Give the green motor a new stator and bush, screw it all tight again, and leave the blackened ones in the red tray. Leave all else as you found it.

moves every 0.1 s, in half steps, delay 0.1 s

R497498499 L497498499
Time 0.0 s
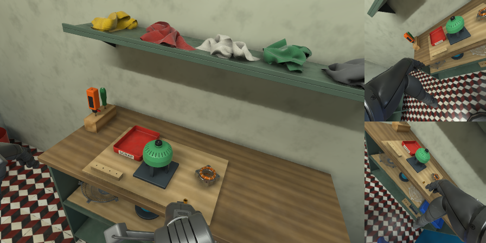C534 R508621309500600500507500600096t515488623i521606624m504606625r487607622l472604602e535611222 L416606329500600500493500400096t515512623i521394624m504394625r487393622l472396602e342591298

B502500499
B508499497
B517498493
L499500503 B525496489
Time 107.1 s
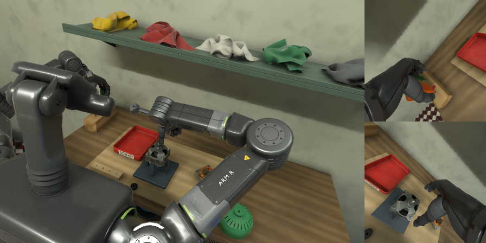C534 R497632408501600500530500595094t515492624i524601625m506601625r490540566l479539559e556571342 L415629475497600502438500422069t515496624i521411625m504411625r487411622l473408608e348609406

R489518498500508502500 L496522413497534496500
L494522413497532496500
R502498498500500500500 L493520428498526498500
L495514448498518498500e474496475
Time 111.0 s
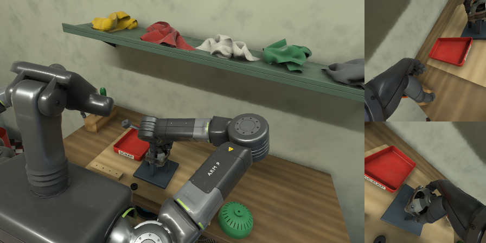C534 R492649408500600500537500593073t515503625i524591626m506591625r490540558l479540553e552577351 L415637452500600500417500445069t515496624i521411625m504411625r487411622l473409608e335611395

R502482498t500526498r500501498l500501499
R500474498
R500470498
R500472498r499502499l500501499
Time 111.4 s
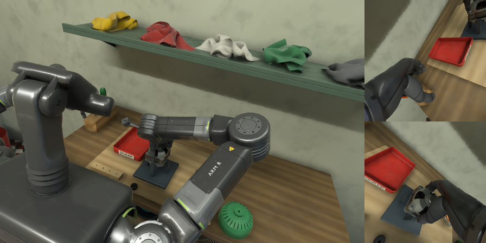C534 R492646408500600500537500593073t515503625i524591626m506591625r490541556l478541552e552576350 L415637452500600500417500445069t515496624i521411625m504411625r487411622l473409608e335611395

R502482498
hold
hold
hold
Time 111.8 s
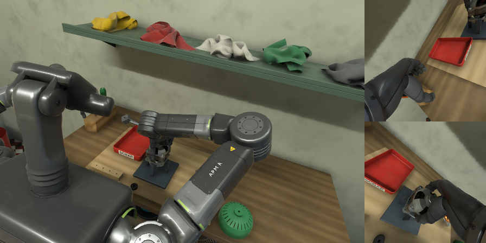C534 R493644408500600500537500593073t515503625i524591626m506591625r490543556l478542551e552575350 L415636452500600500417500445069t515496624i521411625m504411625r487411622l473409608e335611395

R499472496
R499446496
R502430498
R500434500e496472482
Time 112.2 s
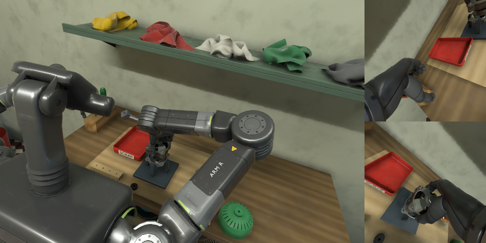C534 R492637408500600500537500593073t515503625i524591626m506591625r490543556l478542551e552573348 L415637452500600500417500445069t515496624i521411625m504411625r487411622l473409608e335611395

R490446510500492500500e492478491
R474462524500480500500e487490507
R459484541500468500500e481506524
R446506554500460500500e477522539
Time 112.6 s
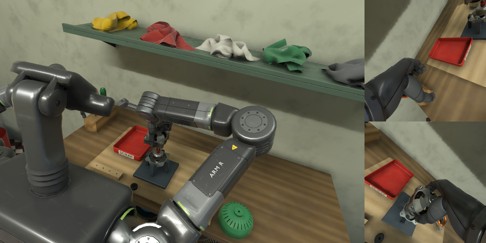C534 R489628412500600500528500596073t514503625i524591626m506591625r490543556l478542551e550569347 L415636452500600500417500445069t515496624i521411625m504411625r487411622l473409608e335611395

R441536561500452502500e476540550
R440558564502448502500e476554554
R442572563502448500500e473564557
R439574562502450500500e468566554
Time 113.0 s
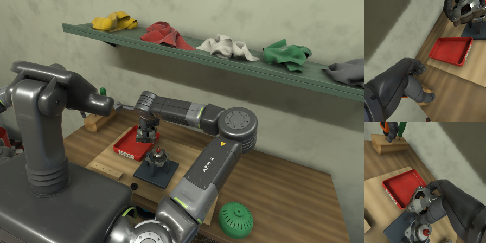C534 R476638425500600500494501600073t514503625i524591626m506591625r490543556l478542551e545576356 L415637452500600500417500445069t515496624i521411625m504411625r487411622l473409608e335611395

R442564557502456502500e465562548
R451556549502464502500e462556543
R466542534502474502500e473542528
R483534516502484502500e483530518
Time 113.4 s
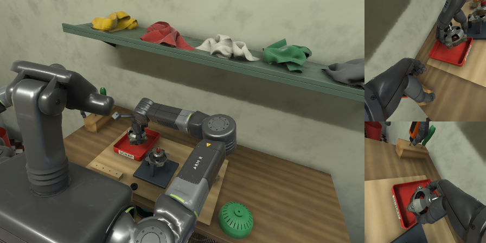C534 R465652437501600500465500594073t514503625i524591626m506591626r490543556l478542551e538589367 L415637452500600500417500445069t515496624i521411625m504411625r487411622l473409608e335611395

R495518505
Rt502526499
hold
R501494496500500500500
hold
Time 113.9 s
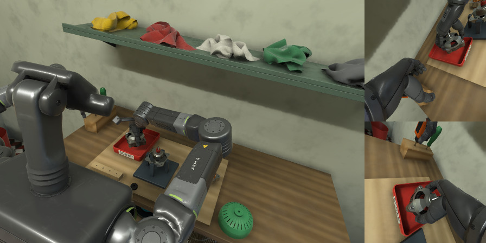C534 R464656438500600500461500592073t515503625i524591626m506591626r490543556l478542551e536593369 L415636452500600500417500445069t515496624i521411625m504411625r487411622l473409608e335611395

hold
hold
R498512502
R498530509
R497536507
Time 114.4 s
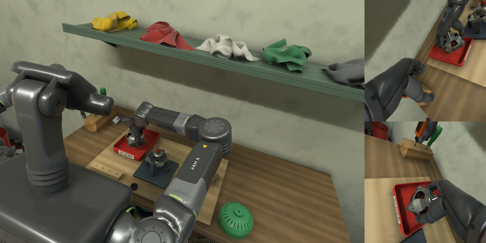C534 R464657439500600500461500592073t515503625i524591626m506591626r490543556l478542551e536593369 L415636452500600500417500445069t515496624i521411625m504411625r487411622l473409608e335611395

R498530502
R499522496
R501518496t501520499i499491500m500491499
R501508496t500507500i500497500m500497500
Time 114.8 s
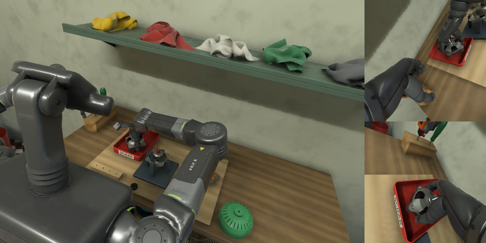C534 R463665440500600500461500592073t515503625i524591626m506591626r490543556l478542551e535598371 L415637452500600500417500445069t515496624i521411625m504411625r487411622l473409608e335611395

Rt500499500i500501500m500501500
Rt500499500i500501500m500501500
R502498498t500499500i500502500m500502500
Rt500498500i500502500m500502500
Rt500495500i500506500m500506500r500499501l500499501
Rt500494500m500506500r500499502
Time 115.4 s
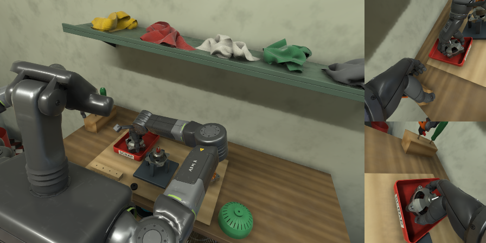C534 R463666440500600500461500592079t515500624i524594626m506594626r490543556l478542551e535599371 L415637452500600500417500445069t515496624i521411625m504411625r487411622l473409608e335611395

Ri500504500r500498506l501498505
Rt500498500r500499504l501499504
Rr500499507l501498503
Rl501500504
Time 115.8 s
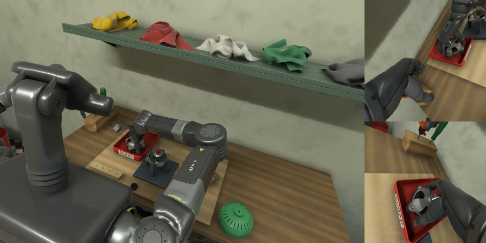C534 R463666440500600500461500592091t515494624i524600626m506600626r490541561l478540555e535599371 L415637452500600500417500445069t515496624i521411625m504411625r487411622l473409608e335611395

Rr500499503
Rr500500502
Rl500500501
hold
R502484498e494486501
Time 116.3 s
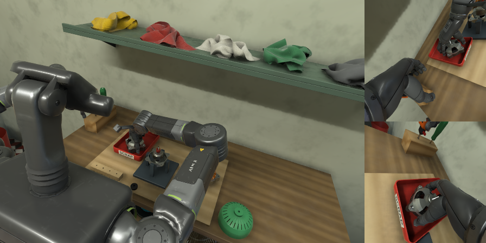C534 R463666440500600500461500592091t515493624i524600626m506600626r490540566l479539559e535599371 L415637452500600500417500445069t515496624i521411625m504411625r487411622l473409608e335611395

R502460498
R503442495500502500500t500505500i499496500m500495500
R507438494t500511500i499490500m500489500
R521440485500508500500t500511500i500490500m500489500
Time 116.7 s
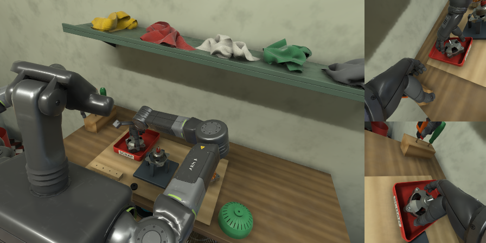C534 R463660440500600500461500592088t515495625i524598626m506599626r490540566l479539559e535595370 L415637452500600500417500445069t515496624i521411625m504411625r487411622l473409608e335611395

R543440469500514500500t500510500i500491500m500489500
R560442445500522500500t500504500i500497500m500495500e548448455
R567446421500530500500t500504500i500498500m500496500
R566452405500534500500t500503500i500498500
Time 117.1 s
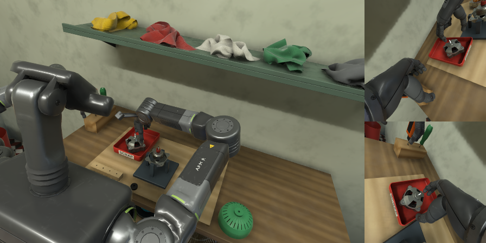C534 R471648434500600500470500595063t515507625i524587626m506585626r490540566l479539559e542587364 L415637452500600500417500445069t515496624i521411625m504411625r487411622l473409608e335611395

R565458399498536500500
R567468407498532500500i500498500e549466433
R564478425498526500500t500502500i500501500m500498500
R551494451498518500500t500510499i500497499m500494499r500500498l500500499
